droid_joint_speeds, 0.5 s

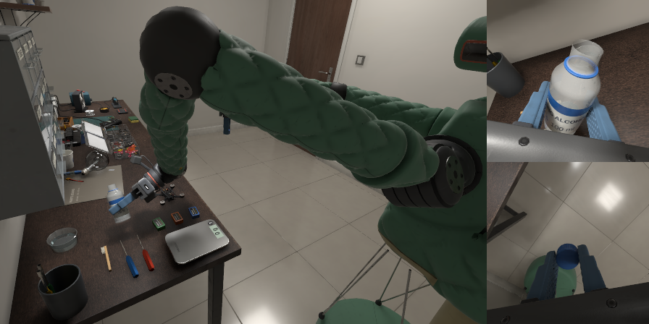R joints 94 -8 -83 70 91 -98 -152, 745 353 225, -1 -1 -100, 77 -63 0, 26. L joints -32 123 -7 109 -126 86 110, 587 817 99, -9 89 -44, 86 -15 -48, 43. Torso joints 546. Camera -87 846 586, 72 -51 -46, -55 -83 7

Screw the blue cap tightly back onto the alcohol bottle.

[0.00, 0.00, 0.00, 0.00, 0.00, 0.00, 0.00, 0.84, -0.14, 0.07, 0.28, 0.31, -0.25, -0.03, 0.27, 0.68, 0.002]
